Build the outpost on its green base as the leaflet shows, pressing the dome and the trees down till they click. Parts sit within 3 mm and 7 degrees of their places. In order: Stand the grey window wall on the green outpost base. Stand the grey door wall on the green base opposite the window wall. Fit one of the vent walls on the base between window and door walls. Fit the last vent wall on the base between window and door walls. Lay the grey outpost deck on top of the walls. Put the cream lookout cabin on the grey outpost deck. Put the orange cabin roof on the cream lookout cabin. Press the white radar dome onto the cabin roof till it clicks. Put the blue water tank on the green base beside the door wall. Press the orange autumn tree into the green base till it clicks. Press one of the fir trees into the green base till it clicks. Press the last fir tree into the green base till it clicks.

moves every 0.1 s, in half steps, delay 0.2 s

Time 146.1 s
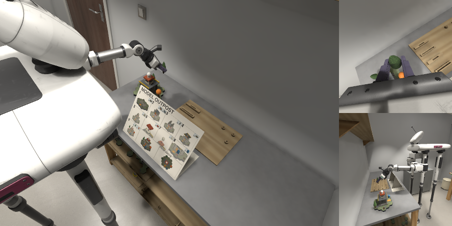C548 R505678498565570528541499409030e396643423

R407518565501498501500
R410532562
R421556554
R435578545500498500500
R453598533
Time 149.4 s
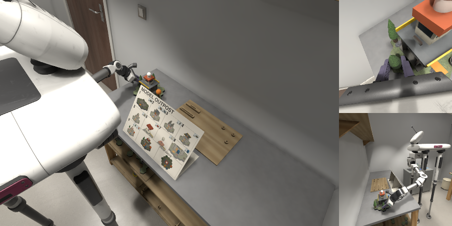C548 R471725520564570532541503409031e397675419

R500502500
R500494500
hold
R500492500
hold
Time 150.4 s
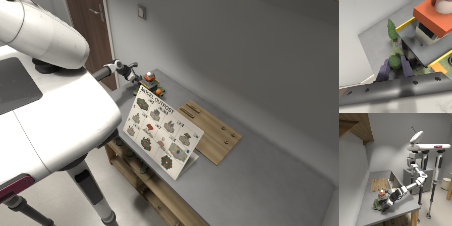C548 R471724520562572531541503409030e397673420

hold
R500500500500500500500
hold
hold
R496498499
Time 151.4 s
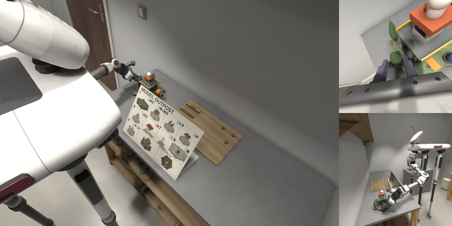C548 R463715516562572531542504409040e391670416

R462428442499500499540e449458452
R475442446500500500540
R483458460500502500540
R491478477500502500540
R496490490500500500530
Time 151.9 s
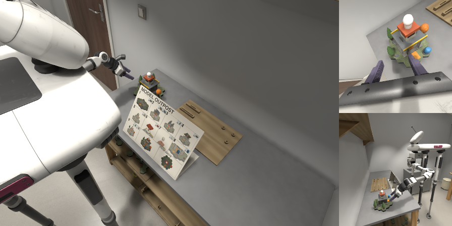C548 R456701505562571532542504409081e380661404

hold
hold
hold
hold
hold
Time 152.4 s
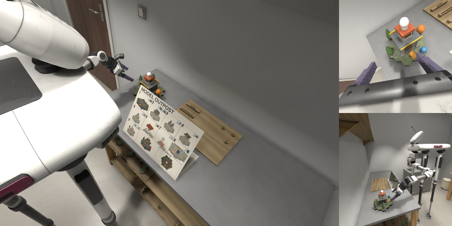C548 R455700503562571532542504409110e379661403

hold
hold
hold
hold
hold
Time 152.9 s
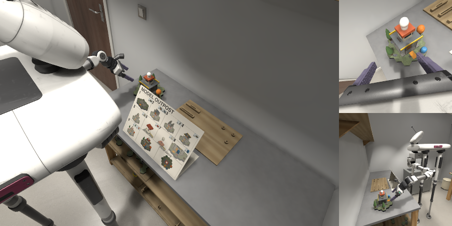C548 R455700503562571532542504409110e379661403

hold
hold
hold
hold
hold
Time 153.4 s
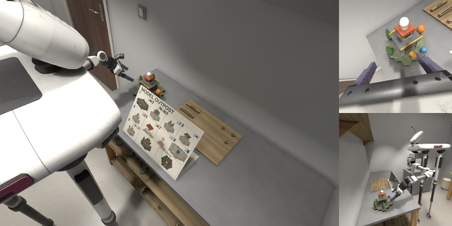C548 R455700503562571532542504409110e379661403

done
